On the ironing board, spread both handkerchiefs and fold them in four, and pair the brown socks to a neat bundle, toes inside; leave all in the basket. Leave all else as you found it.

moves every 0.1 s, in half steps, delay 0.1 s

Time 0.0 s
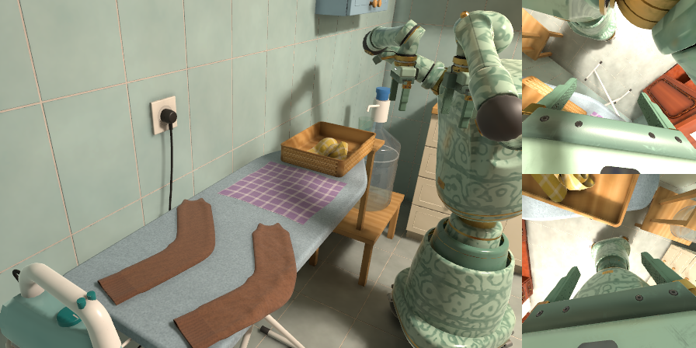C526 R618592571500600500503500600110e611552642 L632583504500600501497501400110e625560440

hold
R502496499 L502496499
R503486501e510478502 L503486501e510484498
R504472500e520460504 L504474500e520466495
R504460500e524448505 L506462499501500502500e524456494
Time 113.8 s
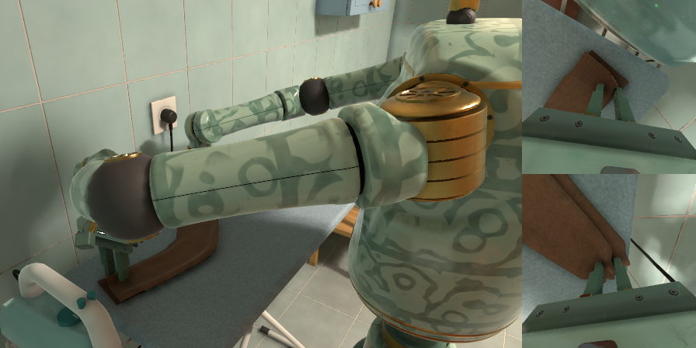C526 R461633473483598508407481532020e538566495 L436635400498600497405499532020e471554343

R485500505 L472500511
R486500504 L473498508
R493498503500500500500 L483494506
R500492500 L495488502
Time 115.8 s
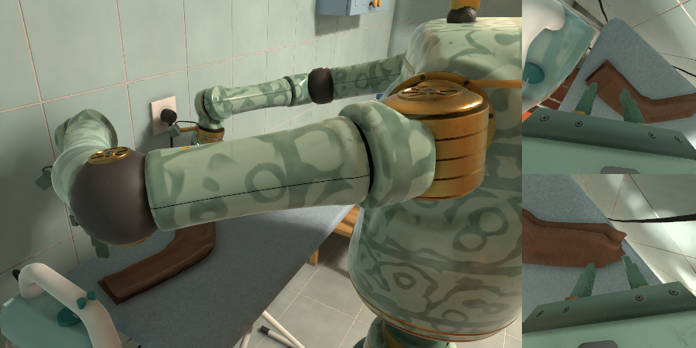C526 R467621474482598498458494591050e543561504 L437615397502600503526497597042e471550334

R509494500486536498500 L511494495504568500500
R507496501490524498500 L507496497504556500500
R503498501495514498500 L504496498502536499500
R502498499497506499500 L504498498500516500500
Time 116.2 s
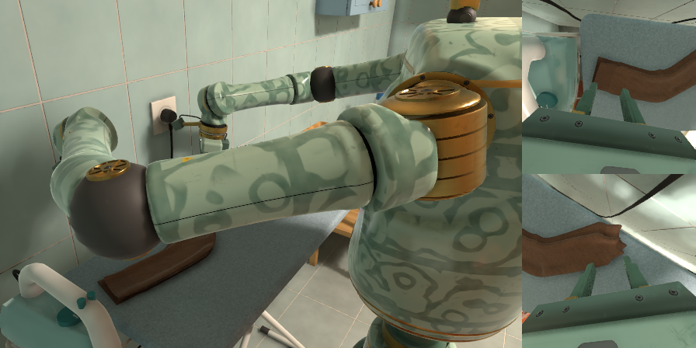C526 R469619474483598493484504599050e545561506 L439614396504600505569493572042e472551331

L502500499500504500500
hold
hold
R475534509497492499500
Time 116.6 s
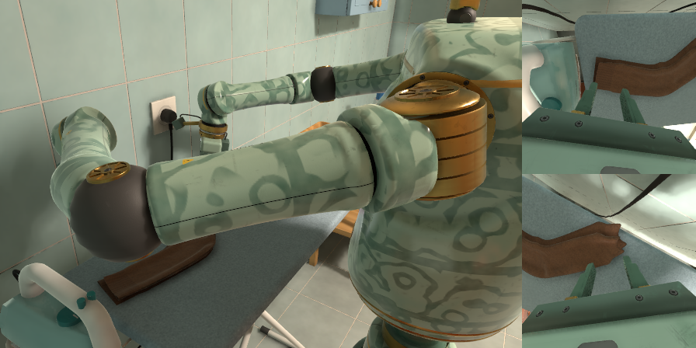C526 R469619474483598492487506599050e545561507 L439614396505600505574493567042e472552331

R455566516497482499500
R464576512497482499500
R485564505498488501500
R496540502
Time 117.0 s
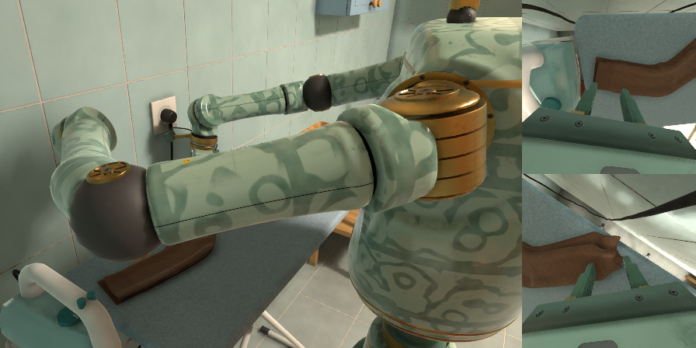C526 R462630476486598489478508597050e541566499 L439614396505600505574493567042e472552331

R500516500501500502484
R502512495500504500500
R503512488497504499475
R505512482497504499500
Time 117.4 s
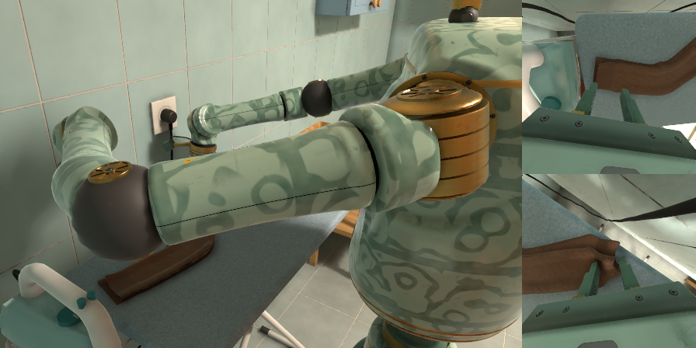C526 R462634476485598489477507597035e540568496 L439614396505600505574493567042e472552331

R505512482497506499491
R506512480497504499492
R505512482499504498495
hold
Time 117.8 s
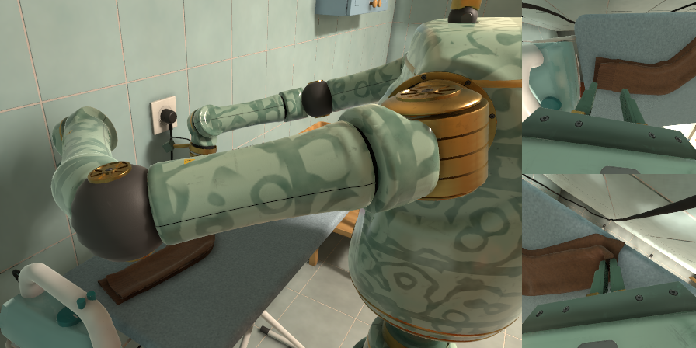C526 R462634473484598488480509598007e541568496 L439614396505600505574493567042e472552331

hold
hold
hold
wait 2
R505488482
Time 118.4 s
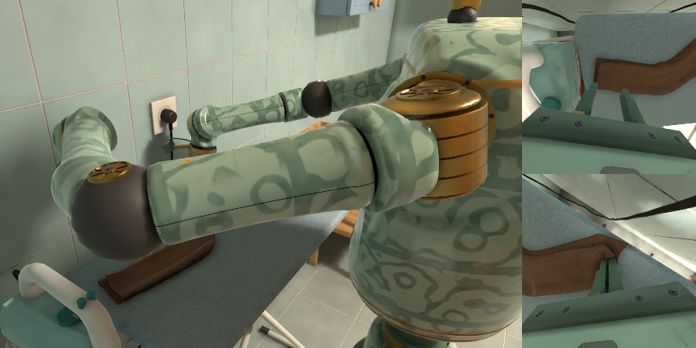C526 R462634472485598488481509598003e540568496 L439614396505600505574493567042e472552331

R508464470
R507442457501504497500e492468510
R509432448502508495500e483460501
R509440432503512492500e475464483
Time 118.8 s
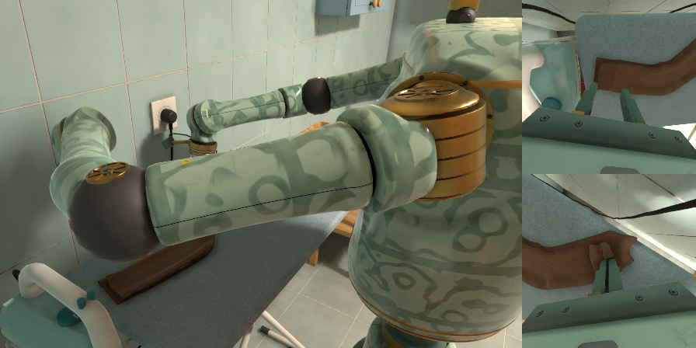C526 R463627467485598488483509598003e540565498 L439614396505600505574493567042e472552331

R507458422505516491500e466470465
R505486414504518489500
R503512415504518489500
R499534426507518490500
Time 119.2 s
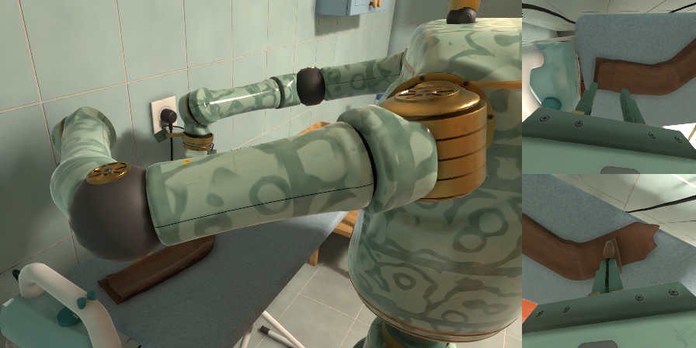C526 R465619451491599493494507600003e534559491 L439614396505600505574493567042e472552331

R499550439507518490500
R498548457507518490500
R498538472507516492513
R498520481
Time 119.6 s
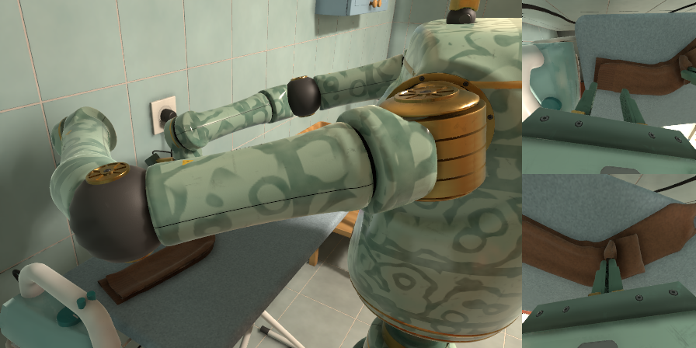C526 R465628438498600498507502600003e528562476 L439614396505600505574493567042e472552331

R498508481502502499504
R499502478
R497500475500500500504
R497500473
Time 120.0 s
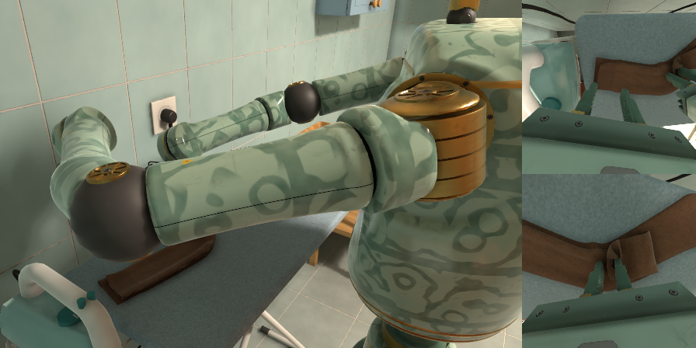C526 R465631433500600500511500599020e527563469 L439614396505600505574493567042e472552331

R498494477
R501462488498498501500 L500502496
R504428505498494501511 L499506492500496500500
R515414533500490500500 L499506492500494500500
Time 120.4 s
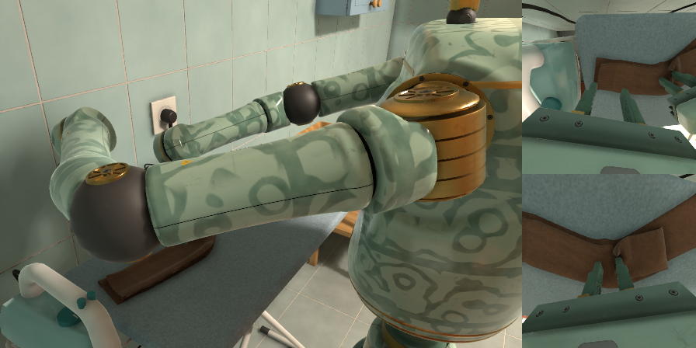C526 R464628429500600500511500599024e526562466 L439614396505600505574493567042e472552331

R526416557500488500513 L499506492500494500500
R536436580500488500500 L498504495500496500500
R541460591499488498500 L498504495500496500500
R536478580499490498500 L500502496500496500500
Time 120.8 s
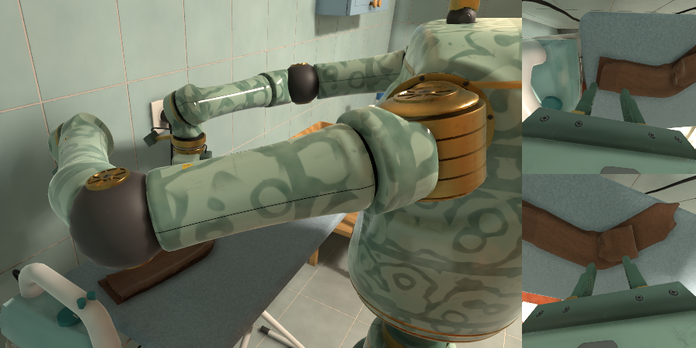C526 R469612439499600500503500600048e528554483 L439616394505600505571493570042e472553330

R526486557501492497500 L500502496500496500500
R517492532
R509496516500498500503
R504500509500498500500
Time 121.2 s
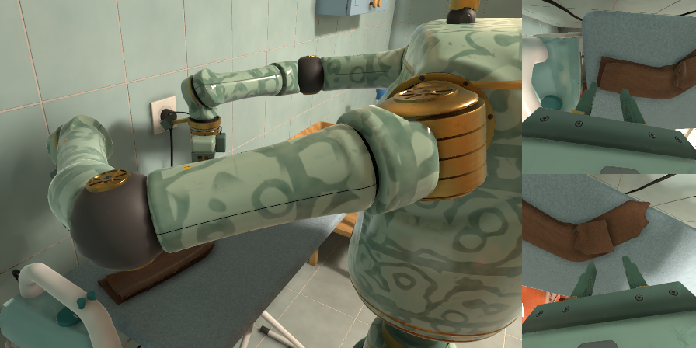C526 R474608452500600500497500600048e534553495 L438616393505600505569493572042e472553329

hold
hold
hold
R502498499
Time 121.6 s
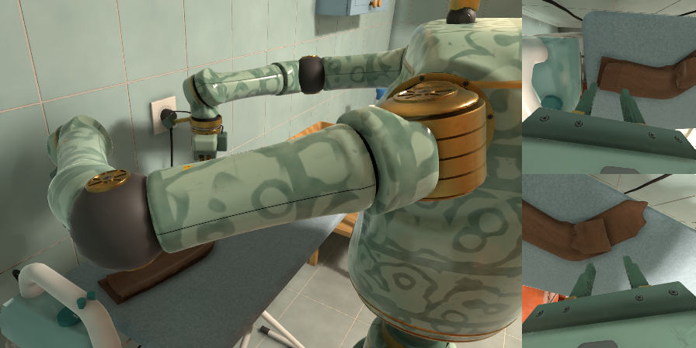C526 R474608453500600500496500600051e534553496 L438616393505600505569493572042e472553329

hold
hold
hold
R488526527496490506494
R474554554491480515493
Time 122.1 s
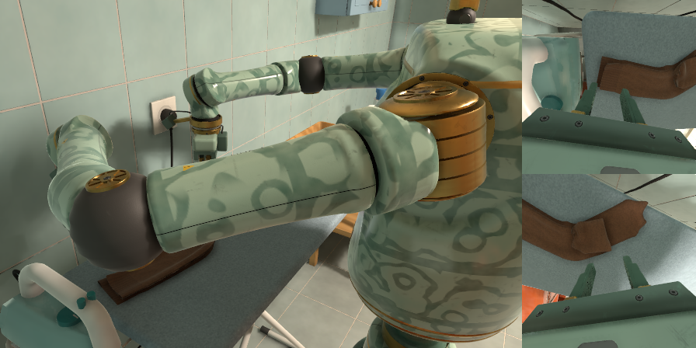C526 R474608454499600500495500600051e534553496 L438616393505600505569493572042e472553329

R469566567489478518500
R467566568491478519500
R466568561494482516500
R469568553496488511500
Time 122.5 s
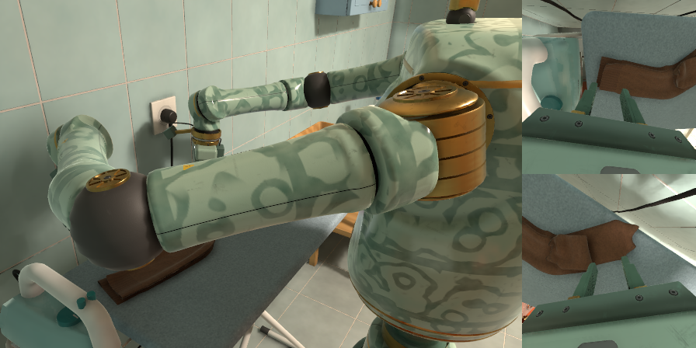C526 R467622467488599492479506598044e540563500 L438616393505600505569493572042e472553329

R478562534499494507500
R490552518
R498534505501502502500
R500516500500504500486
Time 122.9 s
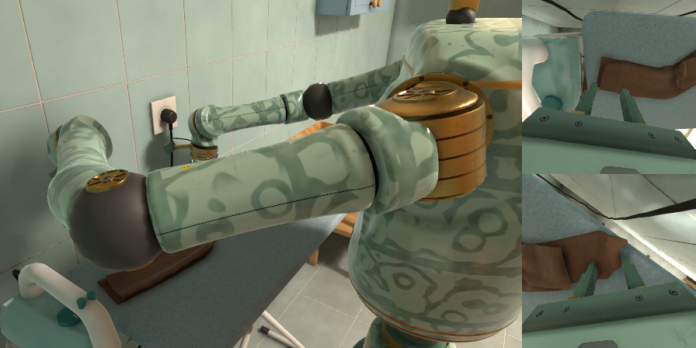C526 R463634473485598490475506597044e542570497 L438616393505600505569493572042e472553329

R502514495498504501500
R504512489497504499490
R506512480497506499490
R505512478497506497490 L499500498
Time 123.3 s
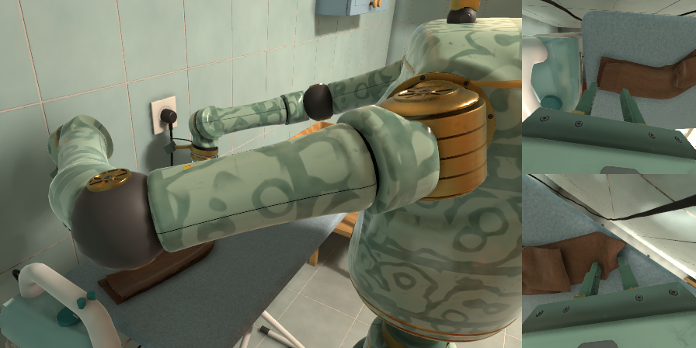C526 R463634473484598491478505597031e542570497 L438616393505600505569493572042e472553329

R506512480495504498490
R507512481495504498490
R507512486497504499491
R505512491497502499493
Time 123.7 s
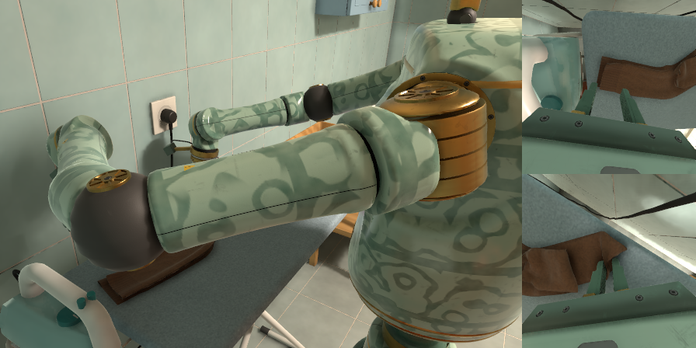C526 R464634470484598491482506598013e541571496 L438616393505600505569493572042e472553329

R504512494
hold
hold
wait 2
R506490489e498490505
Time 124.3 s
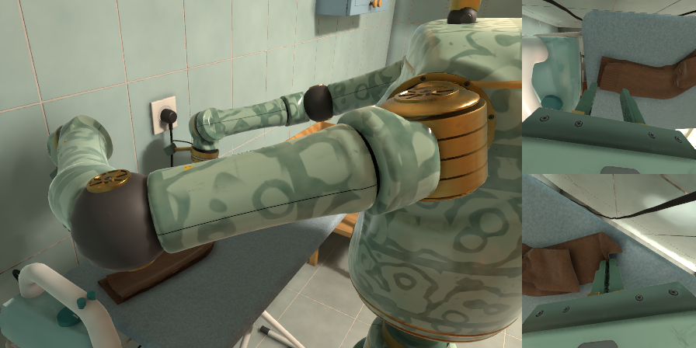C526 R464634469484598490482507598004e542571496 L438616393505600505569493572042e472553329

R505466478499500498500
R503442468501504497500
R507432457502508495500
R508436446501512493500
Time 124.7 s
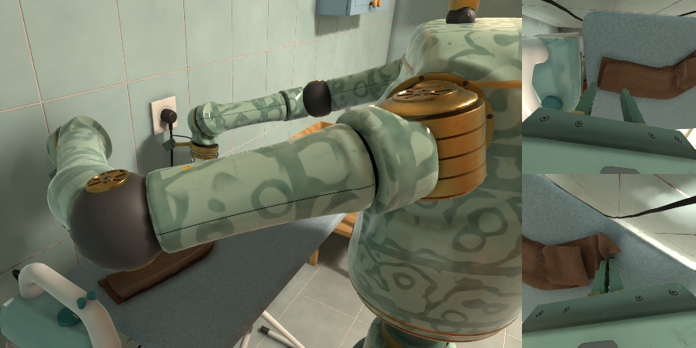C526 R464628465485598490483507598004e540567497 L438616393505600505569493572042e472553329

R506452436502516490500
R504480426504518489500
R503508424504518489500
R501534434504518489500
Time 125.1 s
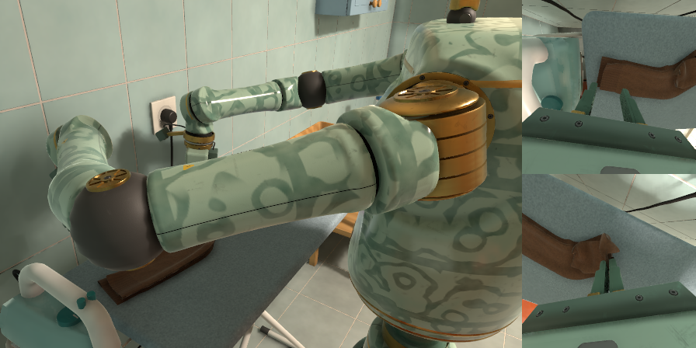C526 R466618452490599494494506600004e535561492 L438616393505600505569493572042e472553329

R499550450507518490500
R498548466507518490500
R498536477505518491512
R498518481
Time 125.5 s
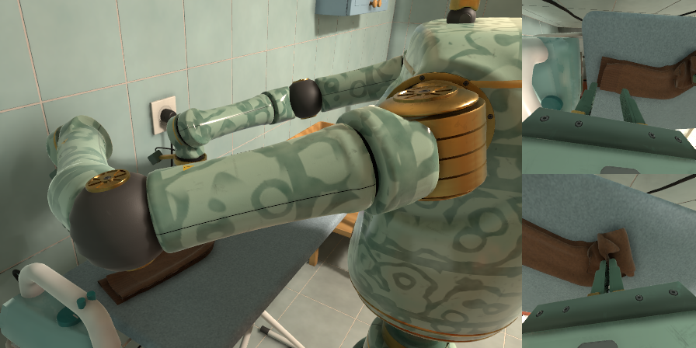C526 R466627441498600499508501600004e530564478 L438616393505600505569493572042e472553329

R498508481502504499504
R497502479500500500500
R498502477500500500504
R497502475
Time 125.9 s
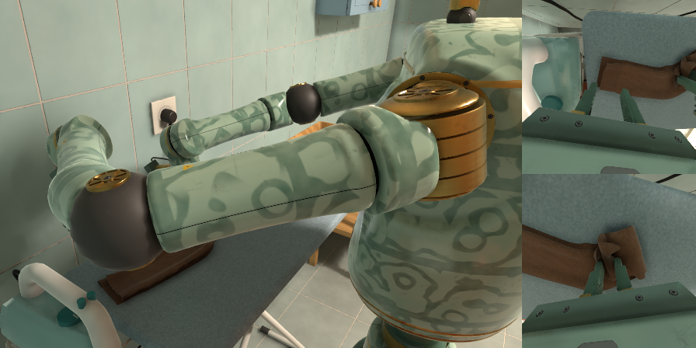C526 R465630437500600500513500599020e528564472 L438616393505600505569493572042e472553329

R498496477
R501462488
R509426505500498500509
R526416534
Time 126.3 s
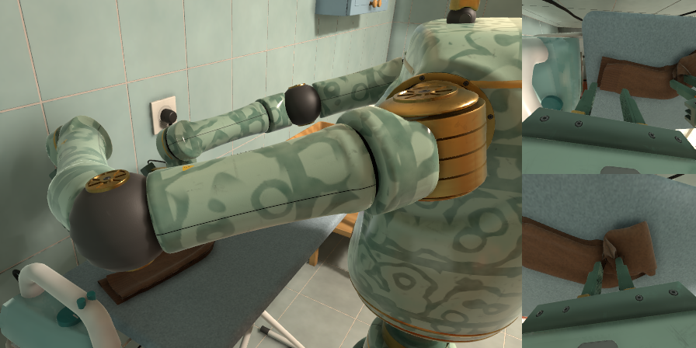C526 R465627432500600500513500599024e527563469 L438616393505600505569493572042e472553329

R546426558498498501518e522464602
R560446578500496500500
R568464588499496498519
R572476591
